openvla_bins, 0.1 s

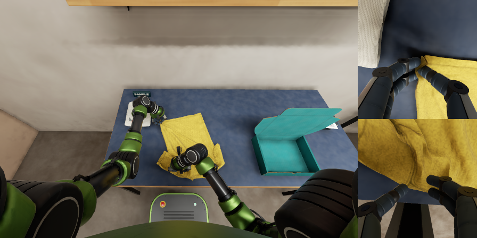R 5 272 801, 0 52 85, 98 -15 9, 30, tips 0 -24 145, 12 23 147, -12 24 147. L -130 22 996, 0 53 85, 98 -18 11, 0, tips 0 9 145, 12 -3 147, -12 -3 147. Base. Head 0 58. Camera 880, 0 -53 -85

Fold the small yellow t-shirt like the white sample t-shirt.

117 120 129 129 126 124 60 128 128 128 128 128 128 128 128 128 128 128 128 128 128 128 0 128 128 128 128 128 128 128 128 128 128 128 128 128 128
